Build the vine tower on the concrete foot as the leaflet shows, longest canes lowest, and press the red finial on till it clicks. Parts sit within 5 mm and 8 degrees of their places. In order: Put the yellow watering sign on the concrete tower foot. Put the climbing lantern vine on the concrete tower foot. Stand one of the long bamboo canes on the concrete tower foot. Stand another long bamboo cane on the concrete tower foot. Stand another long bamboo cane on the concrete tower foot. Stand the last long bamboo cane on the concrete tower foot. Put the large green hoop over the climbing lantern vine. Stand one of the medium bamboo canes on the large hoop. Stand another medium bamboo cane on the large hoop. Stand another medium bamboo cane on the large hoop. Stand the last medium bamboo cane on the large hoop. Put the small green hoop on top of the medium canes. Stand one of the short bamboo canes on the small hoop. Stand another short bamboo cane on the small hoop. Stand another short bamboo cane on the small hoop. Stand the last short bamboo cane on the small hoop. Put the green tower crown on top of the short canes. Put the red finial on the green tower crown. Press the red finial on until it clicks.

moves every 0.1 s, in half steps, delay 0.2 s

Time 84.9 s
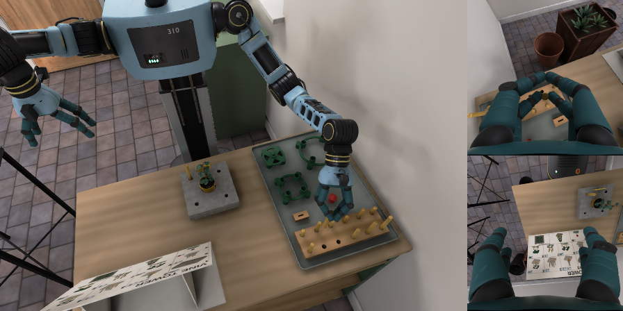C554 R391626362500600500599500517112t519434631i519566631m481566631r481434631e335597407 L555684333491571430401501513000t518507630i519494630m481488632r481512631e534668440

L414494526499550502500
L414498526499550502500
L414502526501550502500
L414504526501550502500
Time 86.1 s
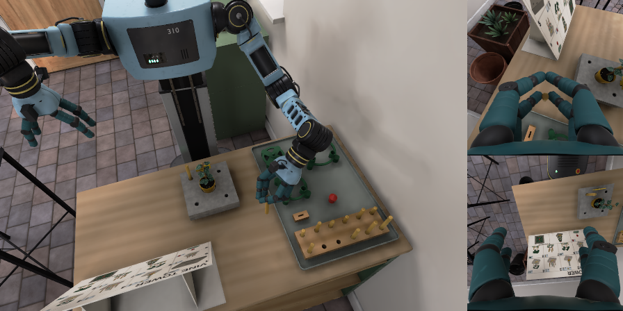C554 R391626362500600500599500517112t519434631i519566631m481566631r481434631e335597407 L510685347441571461445500584000t518507630i519494630m481488632r481512631e530671440

L416510526500548500500
L414510526500548500500
L416510526501548502500
L416510526501548502500
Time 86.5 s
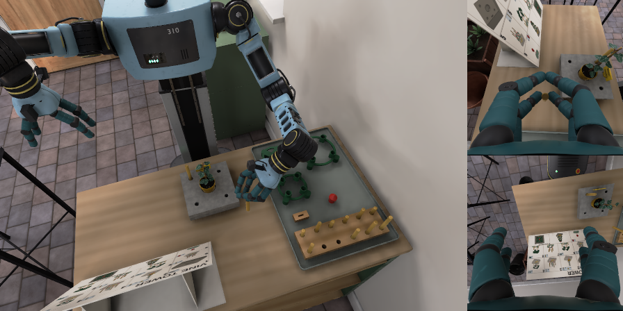C554 R391626362500600500599500517112t519434631i519566631m481566631r481434631e335597407 L495687351432571480472500596000t518507630i519494630m481488632r481512631e527670436

L418510525500548500500
L416512526500548500500
L414510526500548500500
L414512526500548500500
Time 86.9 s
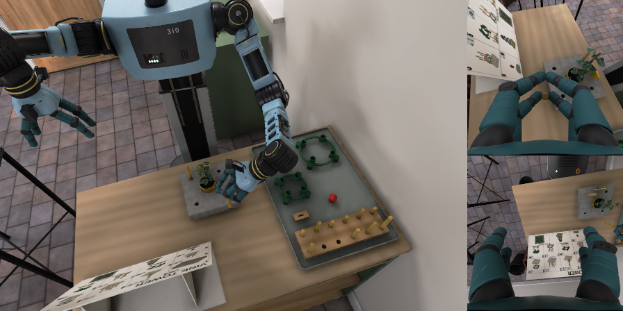C554 R391626362500600500599500517112t519434631i519566631m481566631r481434631e335597407 L481689356429571500500500600000t518507630i519494630m481488632r481512631e521669431

L416510526500546500500e460478461
L416514526500546500500e461472459
L420518525500544500500e458470462
L431524521500536500500
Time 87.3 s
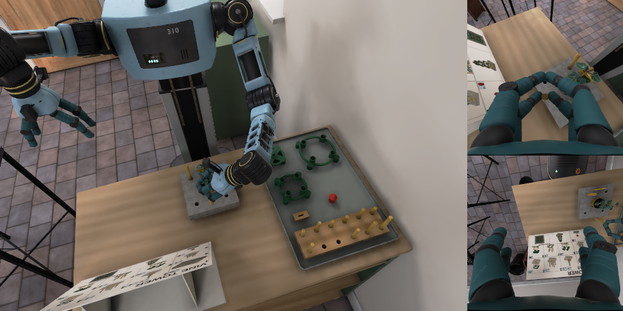C554 R391626362500600500599500517112t519434631i519566631m481566631r481434631e335597408 L466691360432571520529500596000t518507630i519494630m481488632r481512631e514667425

L447530517500524500500
L468522513500512500500
L486512508
hold
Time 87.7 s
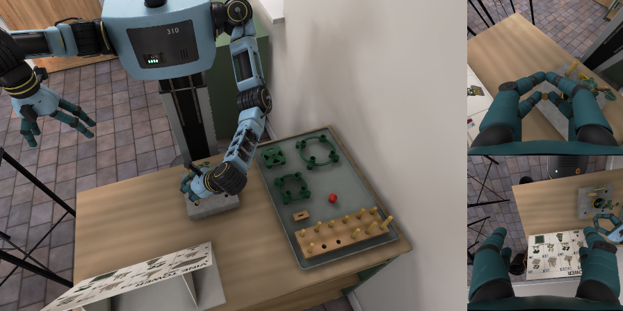C554 R390626362500600500599500517112t519434631i519566631m481566631r481434631e335597407 L454696364438571534548499588000t518507630i519494630m481488632r481512631e507663420

L503500503498500501500
hold
hold
L501498502
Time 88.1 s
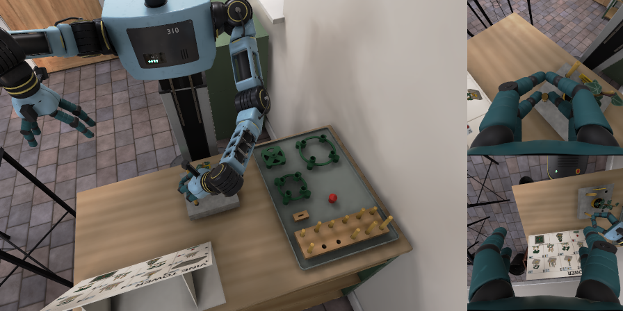C554 R391626362500600500599500517112t519434631i519566631m481566631r481434631e335597408 L453697364438571534549500587000t518507630i519494630m481488632r481512631e506663420

hold
L501504502
L501512502
L501520502
L501526502499500498500
L501528504
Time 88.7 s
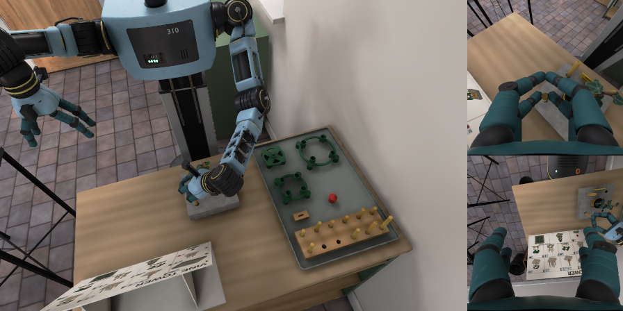C554 R391626362500600500599500517112t519434631i519566631m481566631r481434631e335597408 L453698364438571534549500587000t518507630i519494630m481488632r481512631e506663420

L501524504
L501516504500500500500
hold
hold
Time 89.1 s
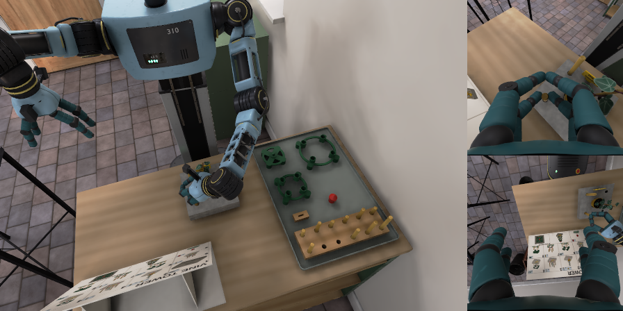C554 R390626362500600500599500517112t519434631i519566631m481566631r481434631e335597408 L453702364439571534549500587000t518507630i519494630m481488632r481512631e505664420

hold
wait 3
L503498503
hold
hold
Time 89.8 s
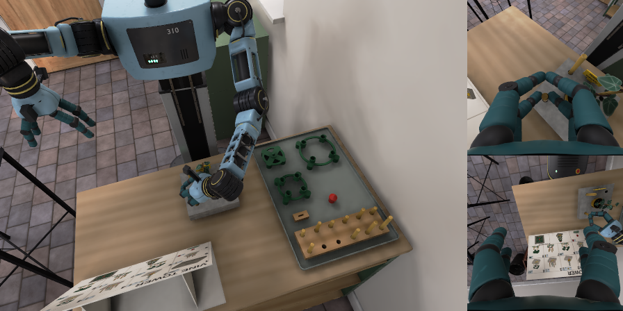C554 R391626362500600500599500517112t519434631i519566631m481566631r481434631e335597408 L453703364439571534549500587000t518507630i519494630m481488632r481512631e505664420

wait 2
L501496504t500502499i500499499m500503498r500497498
Lt500508500i500492500m500497499r500503499
Lt500511501i500488501m500493500r500506500
Lt500510501i500489501m500493500r500507500
L501494502
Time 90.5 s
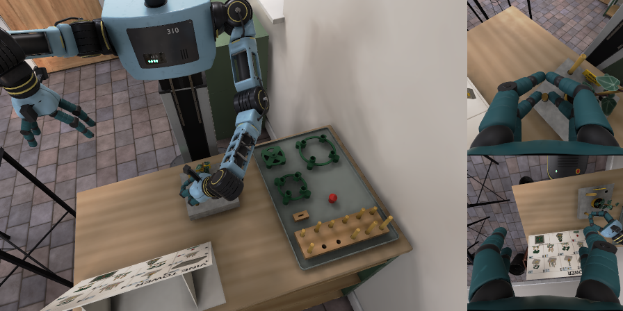C554 R391626362500600500599500517112t519434631i519566631m481566631r481434631e335597408 L453703364439571534549500587001t518509630i519492630m481487631r481513631e505664420

L502478501r500503500
L505454503500498500500m500499500r500501500
L515430502500488500500
L529416500501476502500e545502512
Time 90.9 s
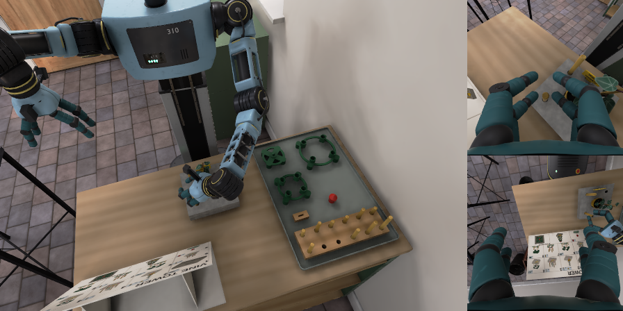C554 R391626362500600500599500517112t519434631i519566631m481566631r481434631e335597408 L453702364439571534549500587021t518519631i519482631m481481631r481519631e505664420

L549420497501464504500e564504521
L565432494501458504500e570504528
L579446492501454504500
L585458491501452504500
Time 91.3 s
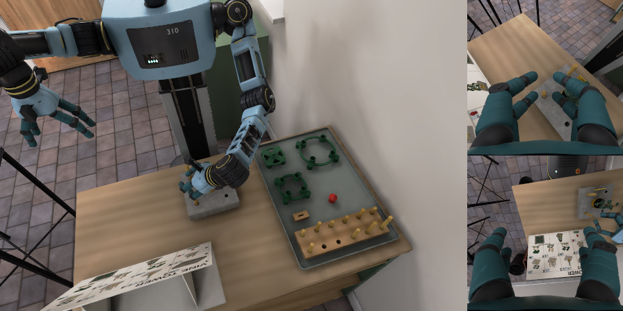C554 R390626362500600500599500517112t519434631i519566631m481566631r481434631e335597408 L457690363435571527538500593022t518519631i519481631m481481631r481519631e512664422

L590468489501452504500
L592476489501452504500
L592482489501454504500
L592486487501454502500
